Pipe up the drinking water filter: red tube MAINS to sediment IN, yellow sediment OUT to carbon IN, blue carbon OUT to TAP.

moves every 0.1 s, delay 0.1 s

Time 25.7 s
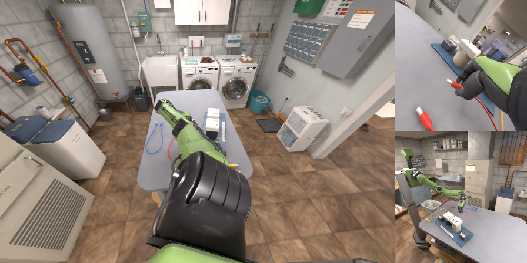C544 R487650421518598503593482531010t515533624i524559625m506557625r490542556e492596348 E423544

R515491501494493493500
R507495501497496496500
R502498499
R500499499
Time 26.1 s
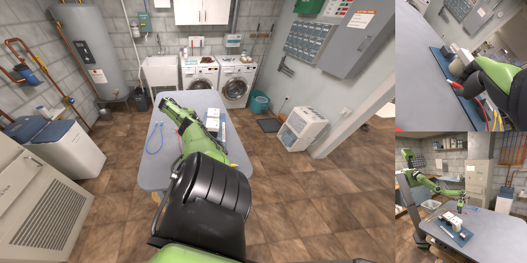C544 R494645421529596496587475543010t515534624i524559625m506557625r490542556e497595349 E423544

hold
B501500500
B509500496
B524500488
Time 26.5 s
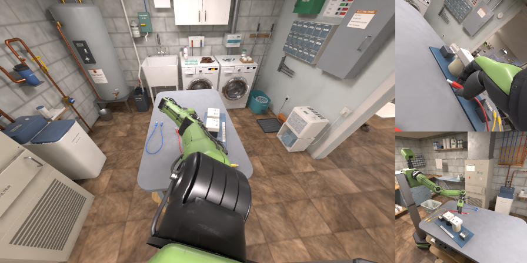C544 R494645421530595496587475543010t515534624i524559625m506557625r490542556e497595349 E423544

B540499479
R496502501 B549499474
Ri497489496r500501500 B551499474
B546499477
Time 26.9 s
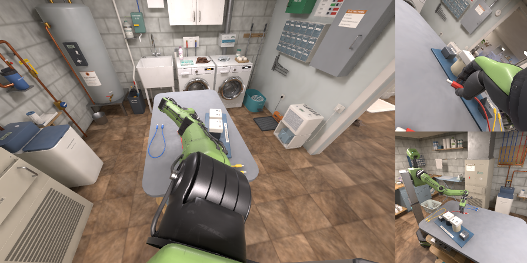C544 R495645421530595496587475543010t515534624i524559625m506557625r490542556e499595348 E423544

B534499482
R502498499 B517500491
hold
hold
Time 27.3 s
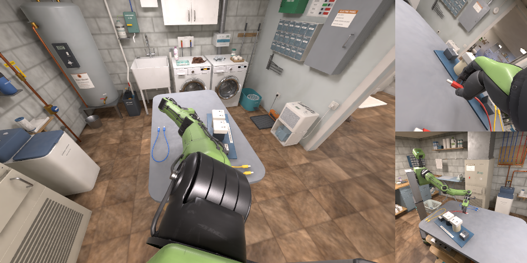C544 R495646421530595496587475543010t515533624i523559625m506557625r490543556e499595349 E423544

hold
hold
R498501500
hold
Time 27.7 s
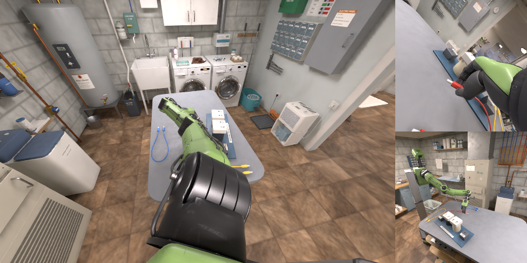C544 R494645421530595496587475543010t515533624i523559625m506557625r490543556e497595349 E423544

hold
R507491500497498497500
R513483501493495493500
R521474503489491489500
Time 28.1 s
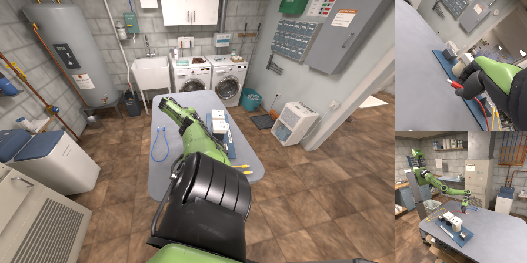C544 R496643421532594494585474546010t515533624i523559625m506557625r490543556e498594349 E423544

R529469503484488486500
R534467503481487483500
R534469503480487482500
R533474504480487482500
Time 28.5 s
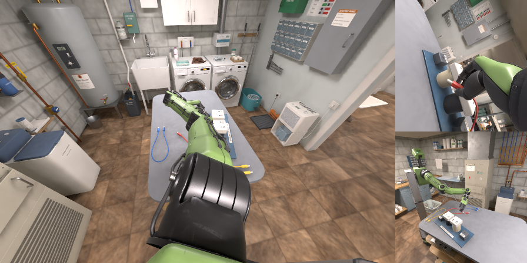C544 R509630422554582480569471566010t515533624i523559625m506557624r490543556e505590352 E423544

R532479504479487482500t502517495
R531484505479487482500t502518493m500490495
R530488506479487482500t501517494m500491496
R528494506479487482500
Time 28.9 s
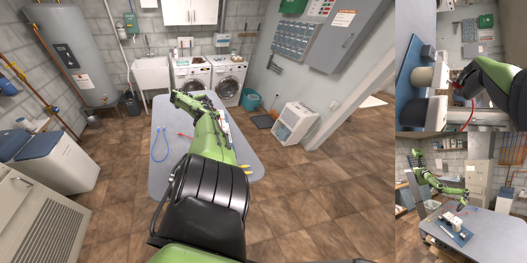C544 R523621423575560472550478584010t515533624i523559625m506557624r490543556e512585353 E423544

R525499506479487482500i499490496
R522503507479487484500
R519506507481488485500
R514508505485490489500
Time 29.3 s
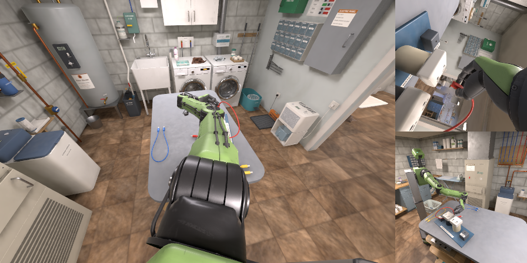C544 R535619427593527475526499596010t514533624i524558625m506557625r490543556e517585353 E423544

R509507503490493492500
R504504501495496496500
R501501500498499499500
hold
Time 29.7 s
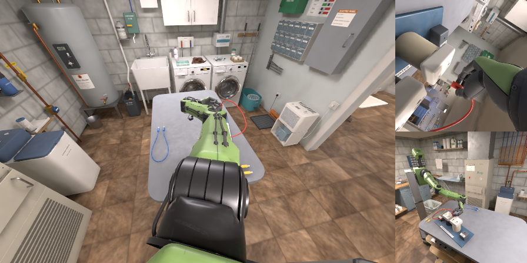C544 R539621428597514481518509598010t514533624i524558625m506557625r490543556e519586352 E423544

hold
hold
hold
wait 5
R499505499503496498500
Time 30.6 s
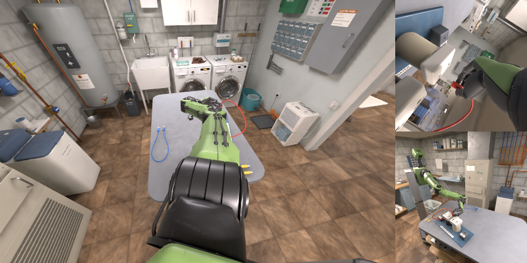C544 R539621428597515480518510598010t514533624i524558625m506557625r490543556e519586352 E423544

R498510498506492496500
R499511498504493497500
R500509499501496499500t503521493i498489496m499490495
R499508499500497500500t502519494i498490496
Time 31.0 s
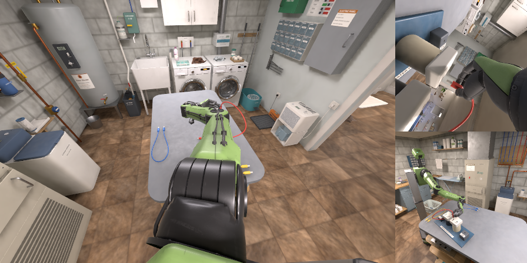C544 R539624428599512489511504599010t514533624i524558625m506557625r490543556e523587351 E423544

R499507499500497500500t502518494m500491495
R500506499500498500500
R500505499500498500500i498491497
R500503500
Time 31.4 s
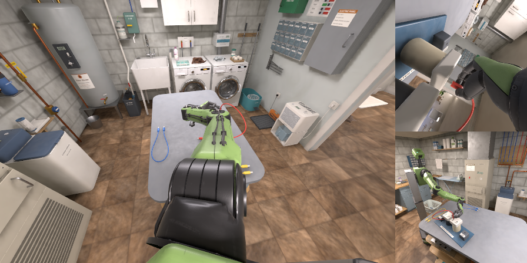C544 R539628428599512493507504600009t515533624i524558625m506556624r490543556e524588350 E423544

R500503500500499500500t502521492i498490496m499490495
R500504500500499500500t503524491i498488495m499489494
Rt503526490i497487495m499488494
R500503500
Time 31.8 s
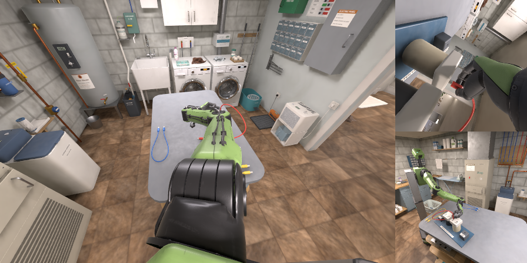C544 R539629428599512495505503600009t514533624i524558625m506556624r490543556e525589351 E423544

hold
hold
Rt506538481i498481492m498482490
R500503500499500501500t507543475i497478489m498479487
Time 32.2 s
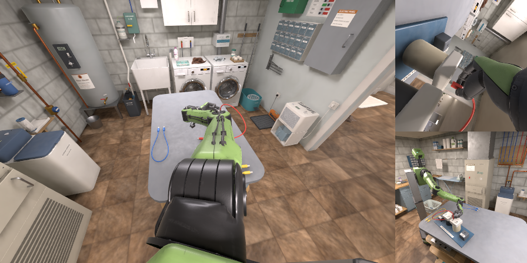C544 R539629428599512495504503600009t514533624i522558625m507556624r490543556e525589351 E423544

R501504502499503503500t507545474i496476488m498478486
R502504502498505505500i494476488m498477486
R501506501498503504500
R501508501499499502500
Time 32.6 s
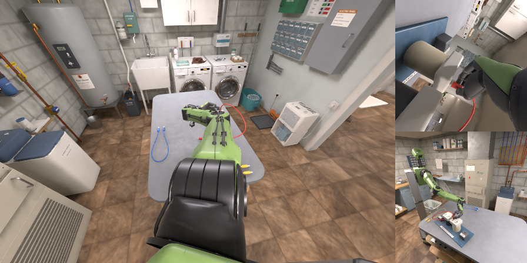C544 R539630429598515491508505600008t513534624i523558625m506556624r490543556e523589350 E423544

R501511500499497501500
R501514500499497501500
R501515501498498501500
R501515501498498501500t510545473m499478488
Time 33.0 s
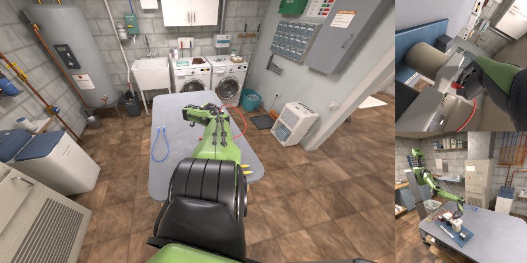C544 R539631430598517494506505600008t512534624i523557625m505556624r490543556e523590351 E423544

R501515500
R501514500
R501510500499501501500
R501504500499503500500
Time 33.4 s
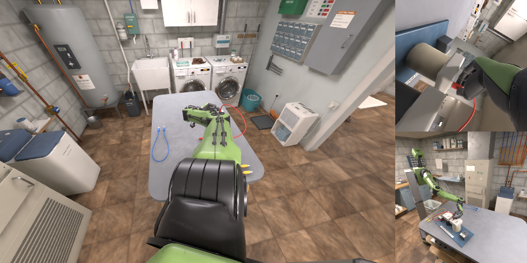C544 R539631430599516495504505600008t512534624i522557625m506557624r490543556e524590352 E423544

R501500499499503500500
R501499499499502500500
hold
hold
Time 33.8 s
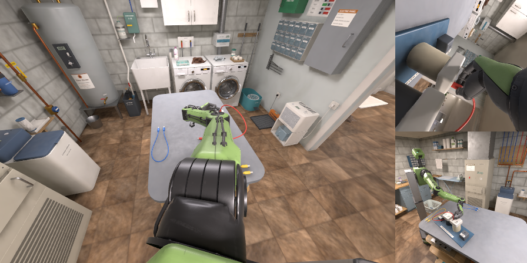C544 R539631428598516492508505600008t514534624i523557625m507556624r490543556e523590350 E423544

hold
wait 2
R501502500500501502500
R501504501501502503500
R501508501501500503500
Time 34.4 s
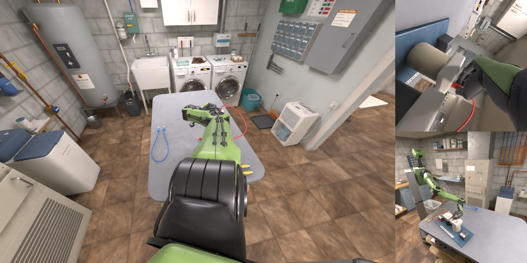C544 R539631428598517491508505600008t514534624i523557625m507556624r490543556e523590350 E423544

R501512501500498502500
R501515502499497502500
R501517502498497502500
R501518502
